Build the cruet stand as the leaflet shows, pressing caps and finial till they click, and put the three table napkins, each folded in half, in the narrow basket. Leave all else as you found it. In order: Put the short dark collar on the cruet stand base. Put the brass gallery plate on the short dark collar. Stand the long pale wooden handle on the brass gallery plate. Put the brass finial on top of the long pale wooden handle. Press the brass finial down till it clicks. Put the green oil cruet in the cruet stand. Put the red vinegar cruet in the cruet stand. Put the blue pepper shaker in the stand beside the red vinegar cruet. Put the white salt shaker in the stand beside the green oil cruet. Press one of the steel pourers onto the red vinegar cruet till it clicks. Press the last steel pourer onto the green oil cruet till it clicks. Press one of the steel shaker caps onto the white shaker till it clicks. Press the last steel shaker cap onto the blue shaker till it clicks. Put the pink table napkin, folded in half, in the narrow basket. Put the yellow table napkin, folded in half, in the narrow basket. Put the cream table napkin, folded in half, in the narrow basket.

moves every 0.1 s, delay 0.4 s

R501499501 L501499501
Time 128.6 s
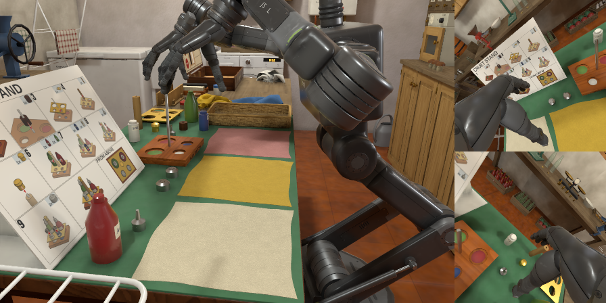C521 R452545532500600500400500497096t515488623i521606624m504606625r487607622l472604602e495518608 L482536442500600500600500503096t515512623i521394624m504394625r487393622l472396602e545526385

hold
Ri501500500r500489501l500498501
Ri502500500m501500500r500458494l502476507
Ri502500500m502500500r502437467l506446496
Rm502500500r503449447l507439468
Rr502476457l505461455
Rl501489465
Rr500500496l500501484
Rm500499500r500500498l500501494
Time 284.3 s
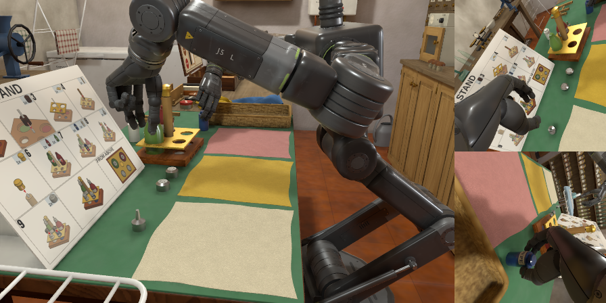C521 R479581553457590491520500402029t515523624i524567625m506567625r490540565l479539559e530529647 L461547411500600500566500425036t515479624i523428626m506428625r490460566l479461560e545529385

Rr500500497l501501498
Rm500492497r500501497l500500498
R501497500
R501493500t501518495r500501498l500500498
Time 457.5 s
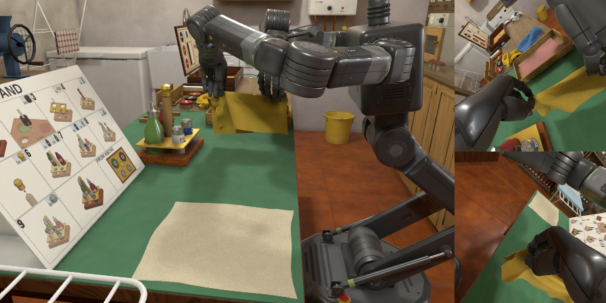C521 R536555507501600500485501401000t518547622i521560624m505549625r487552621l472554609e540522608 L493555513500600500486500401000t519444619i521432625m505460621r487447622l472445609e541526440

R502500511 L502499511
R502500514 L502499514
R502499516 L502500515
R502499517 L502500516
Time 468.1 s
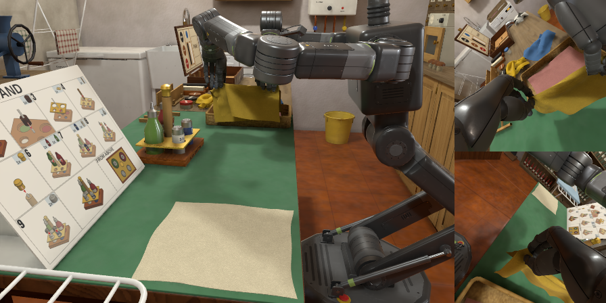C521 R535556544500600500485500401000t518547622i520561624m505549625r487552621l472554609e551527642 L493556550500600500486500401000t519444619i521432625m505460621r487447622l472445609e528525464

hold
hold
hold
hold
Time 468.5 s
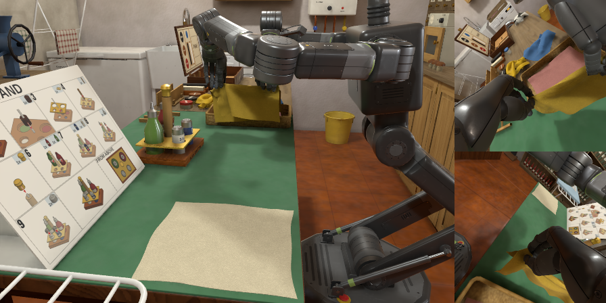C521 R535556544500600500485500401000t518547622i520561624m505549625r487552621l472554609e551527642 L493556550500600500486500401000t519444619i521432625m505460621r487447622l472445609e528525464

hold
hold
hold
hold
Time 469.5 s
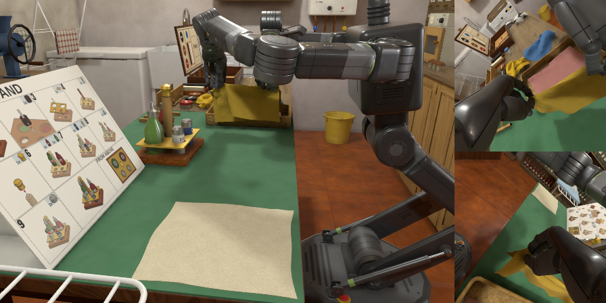C521 R535556544500600500485500401000t518547622i520561624m505549625r487552621l472554609e551527642 L493556550500600500486500401000t519444619i521432625m505460621r487447622l472445609e528525464

R502511504500499500500 L502511504
R502512504 L502512504
R502512505 L502512505
R502511506 L502511506
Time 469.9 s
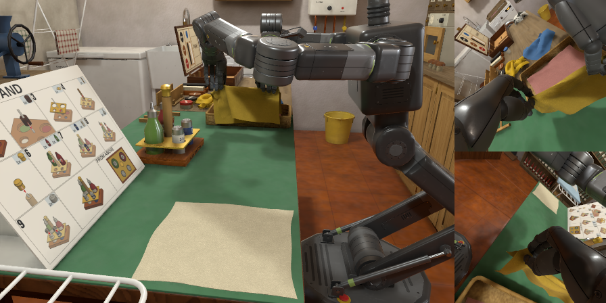C521 R536558545500600500485500401000t518547622i520561624m505549625r487552621l472554609e551528642 L493558551500600500486500401000t519444619i521432625m505460621r487447622l472445609e528525464

R502510507 L502510507
R503509508 L502509509
R503508510 L502507510
R503508512 L503507512
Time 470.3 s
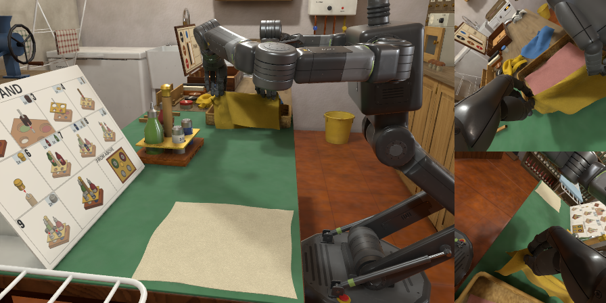C521 R536564546500600500486500401000t518547622i520561624m505549625r487552621l472554609e552531644 L493564553500600500486500401000t519444619i521432625m505460621r487447622l472445609e527528465

R503507512 L503507512e497500509
R503506512e509502512 L503506512
R503506512 L503505512
R503506512 L503506512
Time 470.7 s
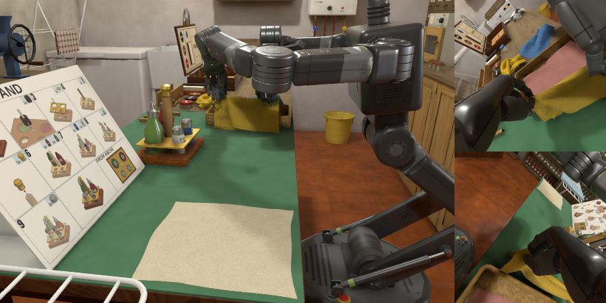C521 R536568550500600500486500401000t518547622i520561624m505549625r487552621l472554609e555534648 L494568557500600500486500401000t519444619i521432625m505460621r487447622l472445609e527531468

R503507512 L503507512
R502506512 L503506512
R503506511 L503506511
R503507511 L503507511
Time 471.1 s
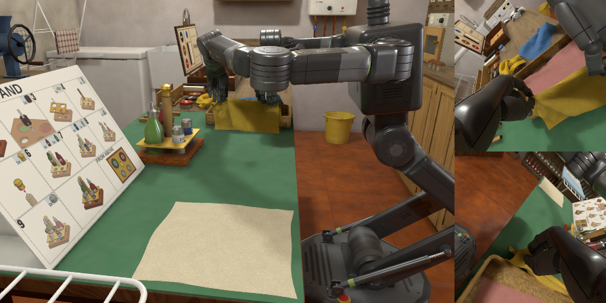C521 R537571556500600500486500401000t518547622i520561624m505549625r487552621l472554609e559536653 L495571562500600500486500401000t519444619i521432625m505460621r487447622l472445609e526531471

R503507511 L503507511
R503506512 L503506512
R503505512 L503505512
R503505513 L503505512
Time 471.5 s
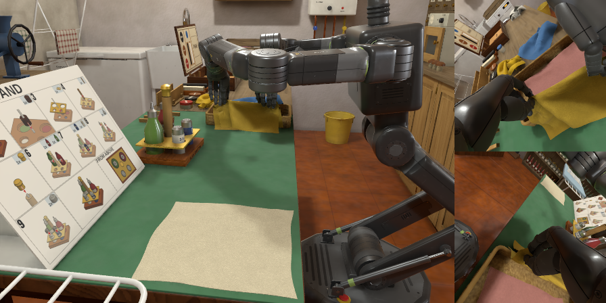C521 R538574561500600500486500401000t518547622i520561624m505549625r487552621l472554609e563538657 L496574567500600500486500401000t519444619i521432625m505460621r487447622l472445609e525532475

R503505513 L503504513
R503504512 L503503513
R503503512 L503503513
R503503513 L503503512
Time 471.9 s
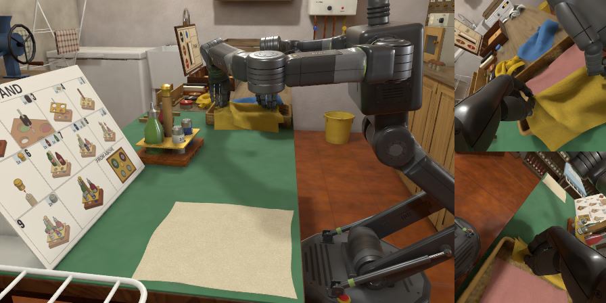C521 R539577566500600500486500401000t518547622i520561624m505549625r487552621l472554609e567540661 L496578573500600500486500401000t519444619i521432625m505460621r487447622l472445609e524534480

R503503513 L503503512e499499512
R503503513 L503503512
R503503512 L503502513
R502503512e512498508 L503503513
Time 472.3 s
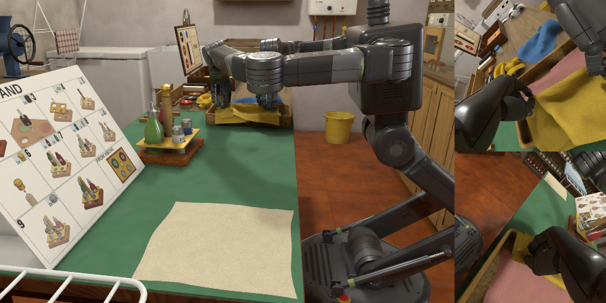C521 R540580572500600500486500401000t518547622i520561624m505549625r487552621l472554609e573541665 L497580579500600500486500401000t519444619i521432625m505460621r487447622l472445609e524535485

R502503512e512497508 L503503513
R503503512 L503503512
R503504513 L503503512
R503503513 L503503512
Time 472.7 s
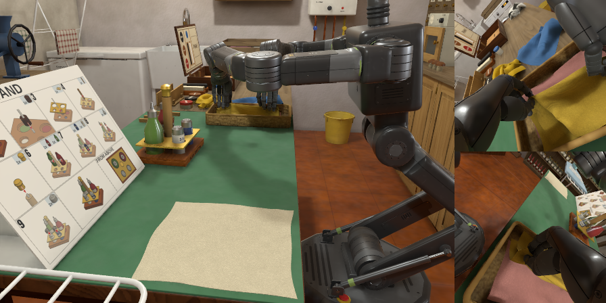C521 R540581578500600500486500401000t518547622i520561624m505549625r487552621l472554609e578541669 L498581585500600500486500401000t519444619i521432625m505460621r487447622l472445609e523535490

R503502511 L503502511
R502502509 L503502509
R502502506 L502501506
R501501504 L501500504
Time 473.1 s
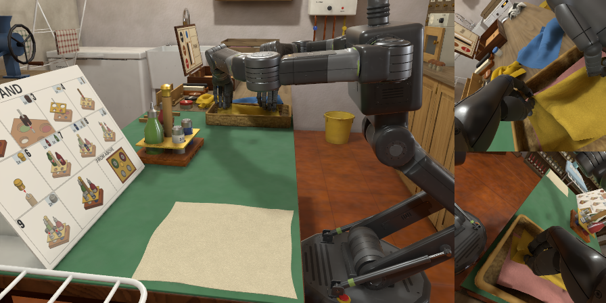C521 R541583584500600500486500401000t518547622i520561624m505549625r487552621l472554609e583541672 L499583591500600500486500401000t519444619i521432625m505460621r487447622l472445609e524536496

L501499502
R501499500
hold
hold
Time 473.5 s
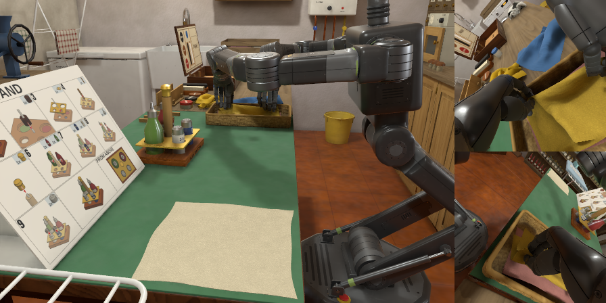C521 R542585588500600500486500401000t518547622i520561624m505549625r487552621l472554609e588541674 L500585595500600500486500401000t519444619i521432625m505460621r487447622l472445609e524537500

hold
hold
R500499498 L500499498
L500499497
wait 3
R500496497499500501500 L501496497500501500500
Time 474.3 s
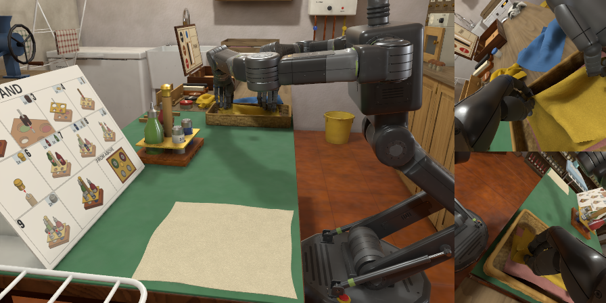C521 R542585589500600500486500401000t518547622i520561624m505549625r487552621l472554609e588541675 L500585595500600500486500401000t519444619i521432625m505460621r487447622l472445609e524537501

R500493494498500501500 L500493495
R500489491496500501500 L499488491
R499485489495500501500 L499485488
R499482486494500501500 L499482485e498489487
R498480485493500501500 L499480484
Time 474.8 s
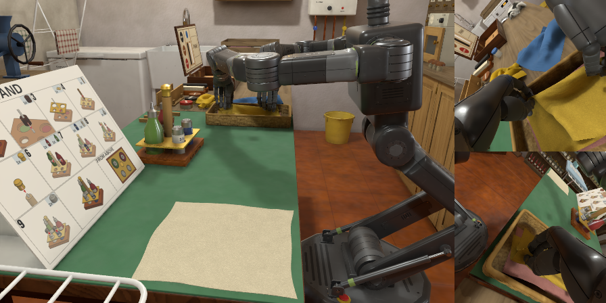C521 R542584588500600499486499401000t518547622i520561624m505549625r487552621l472554609e588541675 L500584595500600500485500401000t519444619i521432625m505460621r487447622l472445609e524537500

R498479485492500501500 L498479483
R498479485492500501500 L498479484
R498480485492501501500 L498479484
R499480485491501502500 L498479484
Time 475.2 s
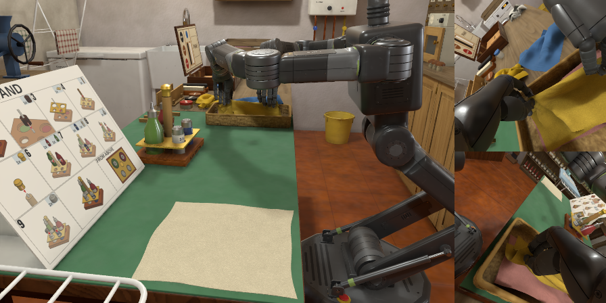C521 R541580585499600493486493401000t518547622i520561624m505549625r487552621l472554609e587541674 L499580591500600500485500401000t519444619i521432625m505460621r487447622l472445609e524534496

R499480486491500502500e498498499 L498479484
R499480486491500501500 L499479484
R499480485491500501500 L498479483
R498481484491500502500 L498481482500500499500
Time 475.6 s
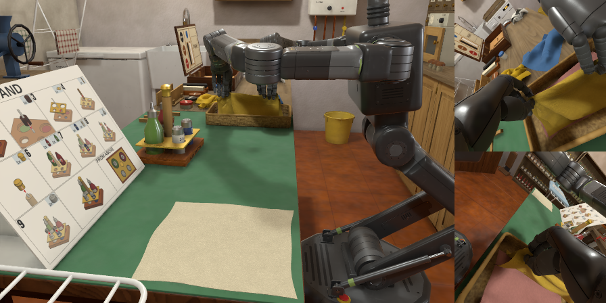C521 R540570577497598480486480403000t518547622i520561624m505549625r487552621l472554609e584541673 L498570583500600500485500401000t519444619i521432625m505460621r487447622l472445609e523530490

R498483482491500502500 L498483481
R498486481491500501500 L497485480e502492486
R498489479491500501500 L497488478e502493485
R498492478491500502500 L497491477e503497483
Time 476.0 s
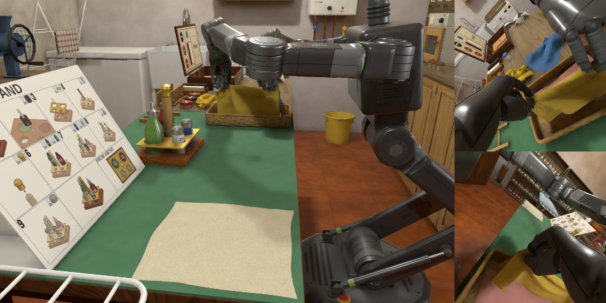C521 R539561571495594467486467407000t518547622i520561624m505549625r487552621l472554609e583540672 L497561576500600500485500401000t519444619i521432625m505460621r487447622l472445609e524526485

R497496478492500502500 L497495477
R497500479493500501500 L497499478
R498503479493500501500 L497503478
R498505479493500502500 L497504479
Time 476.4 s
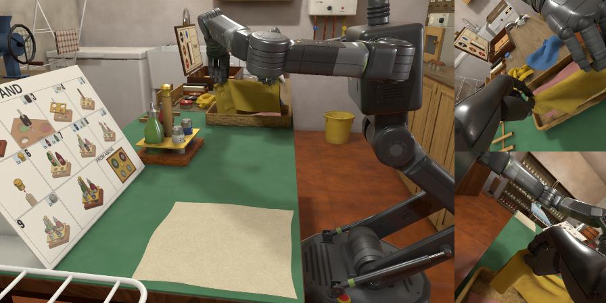C521 R538555562493589455487454412000t518547622i520561624m505549625r487552621l472554609e580543670 L495555568500600500485500401000t519444619i521432625m505460621r487447622l472445609e524523478

R498506481494500501500e493511492 L498506481
R499508485495500501500e495510493 L499507484
R500510491496500501500e499511496 L500509489
R501512495497500501500 L500511495
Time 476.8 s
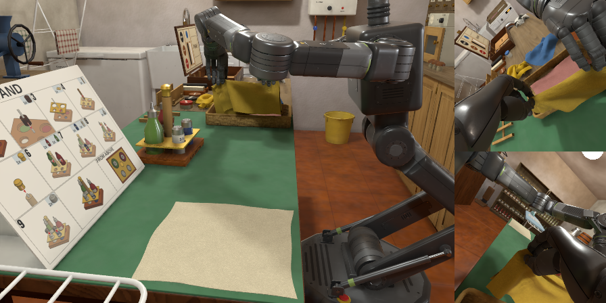C521 R536555553492583445488444418000t518547622i520561624m505549625r487552621l472554609e575547666 L494555558501600500485500401000t519444619i521432625m505460621r487447622l472445609e526524471

R501513500 L500512500
R501514503 L501513504
R502513506 L502513506
R503512507 L503511507e499503504
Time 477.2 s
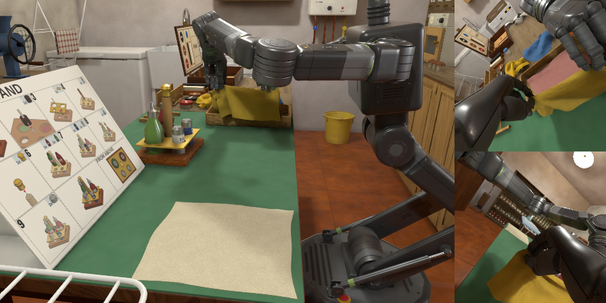C521 R535558546491578439489438422000t518547622i520561624m505549625r487552621l472554609e573552663 L493558552501600500485500401000t519444619i521432625m505460621r487447622l472445609e527527465

R503511509 L503509509e499502505
R502509511 L503507512e498503508
R502508512 L503508513e498504509
R503508512 L503507513
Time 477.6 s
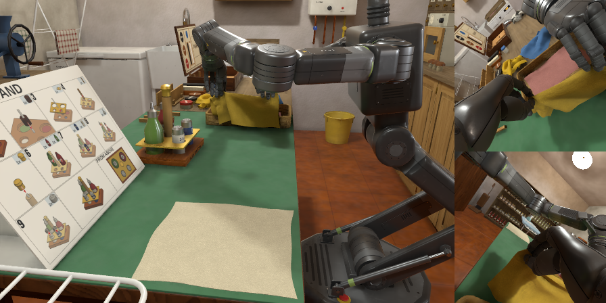C521 R535564547490578438489437423000t518547622i520561624m505549625r487552621l472554609e576556663 L493564553501600500485500401000t519444619i521432625m505460621r487447622l472445609e527530466

R503508511 L503506512
R503507511 L503507512
R503507511 L503507512
R503507511 L503507512
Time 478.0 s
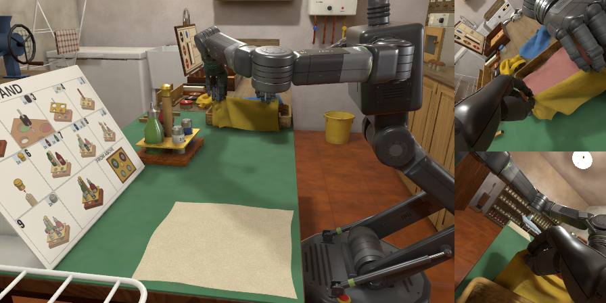C521 R536569552490578438489437423000t518547622i520561624m505549625r487552621l472554609e581559665 L494569558501600500485500401000t519444619i521432625m505460621r487447622l472445609e526531469

R503507510 L503506511
R502507509 L503506511
R502507509 L503506511
R503507509 L503507511
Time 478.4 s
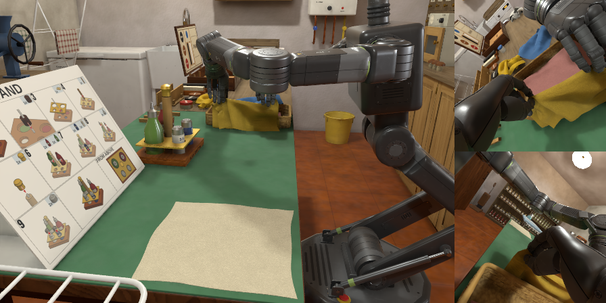C521 R537573557490578438489437423000t518547622i520561624m505549625r487552621l472554609e586561668 L495572563501600500485500401000t519444619i521432625m505460621r487447622l472445609e525532473

R503506510 L503506511
R502505509 L503505511
R502504509 L503504512
R502504509 L502504511e499499510
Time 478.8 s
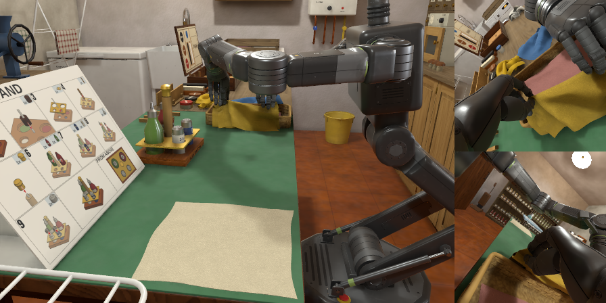C521 R537576561490578438489437423000t518547622i520561624m505549625r487552621l472554609e591562669 L496575569501600500485500401000t519444619i521432625m505460621r487447622l472445609e525534477

R502504509 L503503511
R502504509 L503502511
R502504509 L503503511
R503504509 L503503512
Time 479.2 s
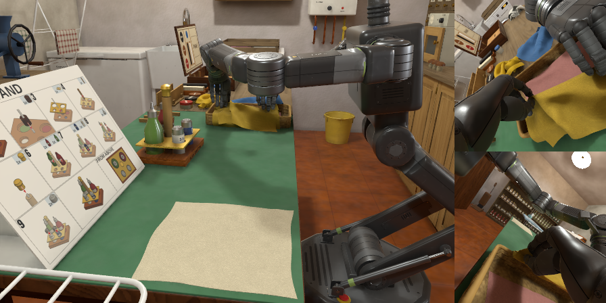C521 R538579566490578438489437423000t518547622i520561624m505549625r487552621l472554609e595563671 L497578574501600500485500401000t519444619i521432625m505460621r487447622l472445609e524535482

R502503509e507496504 L503503511
R502503509 L503502511
R502503508 L502502510
R502503508 L503503511
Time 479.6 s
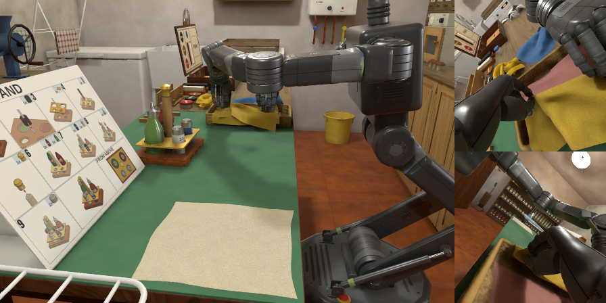C521 R539581570490578438489437423000t518547622i520561624m505549625r487552621l472554609e599563672 L497580579501600500485500401000t519444619i521432625m505460621r487447622l472445609e524535486

R502502508 L502502510
R502503508 L503502510
R502503507 L502502509
R502502506 L502502508
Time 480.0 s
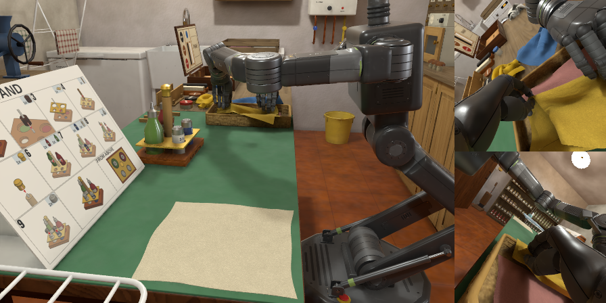C521 R539583575490578438489437423000t518547622i520561624m505549625r487552621l472554609e602562673 L498582585501600500485500401000t519444619i521432625m505460621r487447622l472445609e524536491

R501501504 L502501506
R501500502 L501500503
L501499501
hold
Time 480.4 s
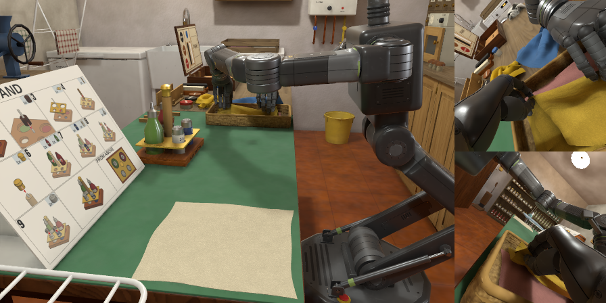C521 R540584578490578438489437423000t518547622i520561624m505549625r487552621l472554609e605561674 L499583589501600500485500401000t519444619i521432625m505460621r487447622l472445609e524537496

R501499499
hold
hold
R501499500 L501499500
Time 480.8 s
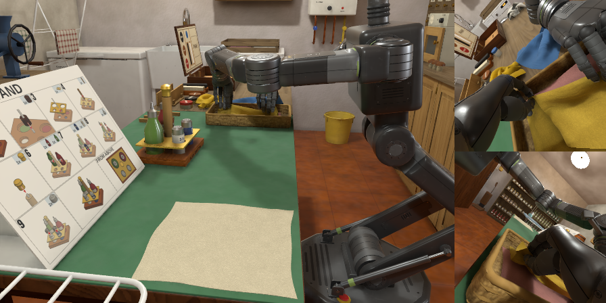C521 R540585580490578438489437423000t518547622i520561624m505549625r487552621l472554609e606561675 L499584592501600500485500401000t519444619i521432625m505460621r487447622l472445609e524537498

R501498502 L501499501
R502497504502500499500 L502500504
R503497506503500499500 L502500505501499501500
R502497507 L502500505
R502497507502500500500 L502500505
R502498505502500499500 L502500504
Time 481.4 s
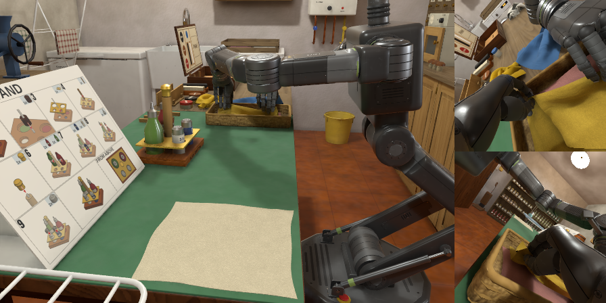C521 R540585581491578438489437423000t518547622i520561624m505549625r487552621l472554609e606561675 L499584592501600500485500401000t519444619i521432625m505460621r487447622l472445609e524538498

R502498502502500499500 L501500502
R501499500
hold
L501498499
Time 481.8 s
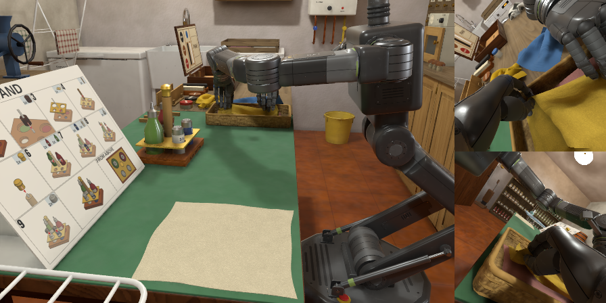C521 R541584585491580441488440421000t518547622i520561624m505549625r487552621l472554609e607558676 L500585595500600501486501401000t519444619i521432625m505460621r487447622l472445609e524538500

hold
Lt500488493
R501497499t499510495i500493498m499498498r500504500l500503500 Lt499497498i499510498m500494502r500496500l500497501
R501496499t498493501i501500500m499509500r500509500l501507500 Lt497515503i500505499m499487502r500491500l500491501
Rt497482503i501505501m499513500r501510500l501510500 Lt497527505i500502500m499475504r501492499l500488500
R500498499t497479503i500506501m500515500r500509500l500509500 Lt497528505m500481503r500490500
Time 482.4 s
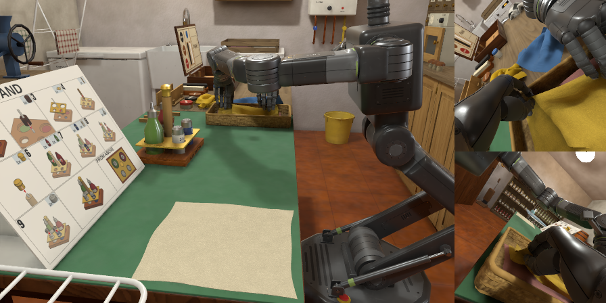C521 R541584585492581442488441420000t518547622i520561624m505549625r487552621l472554609e608557676 L500585596500600501486501401000t519444619i521432625m505460621r487447622l472445609e524538501

R500496501502500500500i500505501m500512501r500508500l500508500 L501497499i500498501m500485502l501494499
R501492503504501500500t499494501m500506501l500506500 L501494499t499507500m500495500e499494501
R502487505507501500500t500499500 L501490499t500501500
R503482505509500499500 L501488498
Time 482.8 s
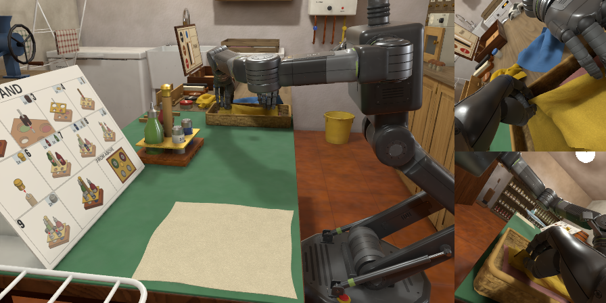C521 R541583585492581442488441420009t516537623i521563625m504558625r488561621l473562609e608557677 L500585596500600501486501401008t516461623i521435625m504442624r488439621l472435609e524538501

R502481502511499498500 L501485498
R501484498513500498500t500499500i500501500m500501500r500501500l500501500 L501485497m500499500r500499500
R499486494513500498500e481488499 L501485495
R499487492513500498500i500501500r500501500l500501500 L502484493t500501500i500499500m500498500r500498500l500499500
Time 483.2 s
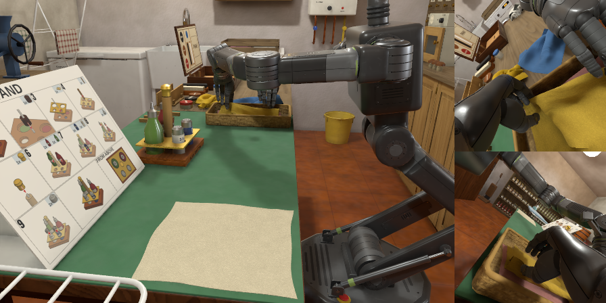C521 R541580587492585448487448416025t515527625i521567625m504567626r487567621l473569609e608554678 L500582596500600501486501401025t515473624i521433625m504434625r487434622l473431609e524536501

R499488491513500498500t500499500l500501500 L502484492m500499500r500499500
R499488491513500498500t500499500i500501500m500501500r500501500l500502500 L502486491t500502500i500498500m500499500r500499500l500498500
R499488490514500498500t500499500l500501500 L503486490i500499500m500499500r500499500
R499488490513500498500t500499500i500501500m500501500r500501500l500501500 L503486491i500499500
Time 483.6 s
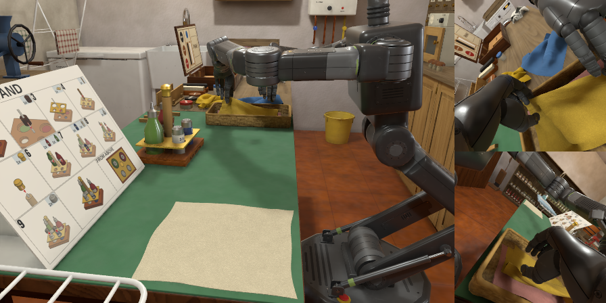C521 R541574587494593465486464408026t515526624i521567625m504568626r487568621l473570609e602548678 L500576594500600501486501401025t515473624i521433625m504433625r487433622l473431609e524533499

R499489492512500498500t500499500r500501500 L503486491499500500500t500501500m500499500r500499500
R499490493511500499500 L503488492
R499492494508500499500 L502491494
R500495496505500499500 L501494496
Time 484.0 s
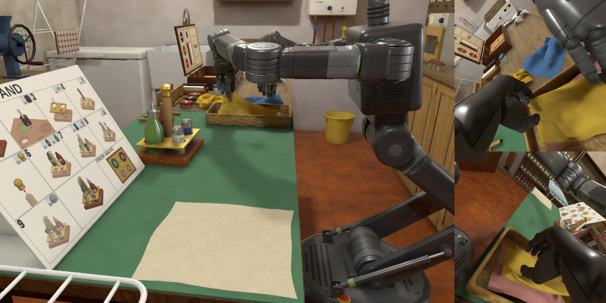C521 R540569584497599485485484402028t515526624i521568625m504568626r487569621l472571609e590545675 L501570591500600501486501401028t515475624i521432625m504432625r487431622l473429609e523530496

hold
R501498498501500500500
hold
R501499499
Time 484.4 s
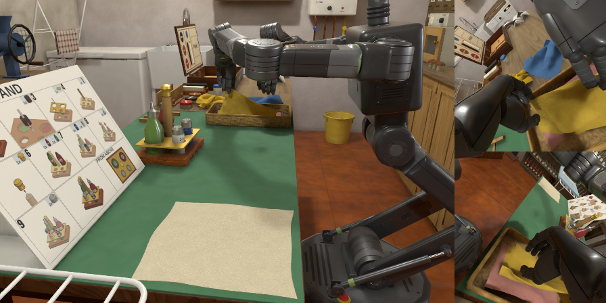C521 R540566582500600498485498401029t515525624i521569625m504569626r487570621l472571609e580541670 L501566588500600500486500401029t515475624i521431625m504431625r487431622l473429609e523528493

L501499498
hold
hold
hold
Rt500498501i500503501m500499499
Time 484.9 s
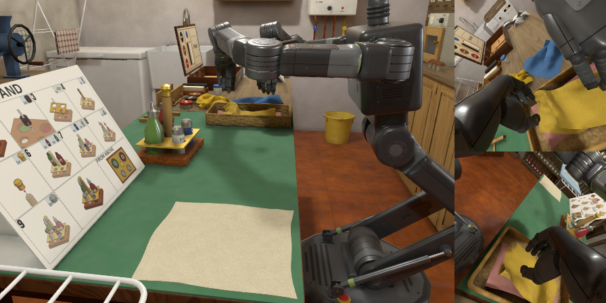C521 R540566582500600500485500401029t515525624i521569625m504569626r487570621l472571609e578540669 L501566588500600500486500401029t515475624i521431625m504431625r487431622l473429609e523528493

Rt500490501i499512502m501490492r500494497l500499500
Rt500477501i496525501m501478475r501481484l503485494
Rt500469499i495529499m502479462r502471464l507469477
Rt500473497i495524496m501488462r502479456l506470460
Ri498513497m500496476r502490465l503486461
Ri499505498m501497491r501499481l500498474
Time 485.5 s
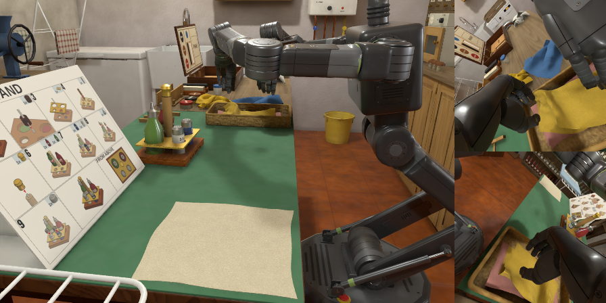C521 R540566582500600500485500401035t515519625i521577627m505562620r487566619l472570609e579541670 L501566588500600500486500401029t515475624i521431625m504431625r487431622l473429609e523528493

Rm500499495l500500492
Rr500501496l500500496
hold
Lt500503501i499496501m500502499
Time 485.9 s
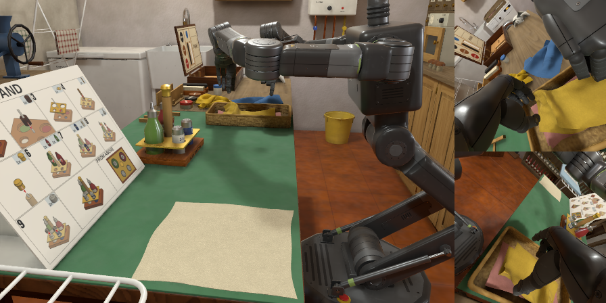C521 R540566582500600500485500401071t515489623i516605624m506544578r490540572l479538566e579541670 L501566588500600500486500401029t515475624i521431625m504431625r487431622l473429609e523528493

Lt500512502i498485502m501514490r500507497l500503500
Lt500525501i496473501m501523472r502526478l504519492
Lt500531498i495471498m502522461r502528461l507532473
Lt500525497i496479496m501509464r503517455l506527457
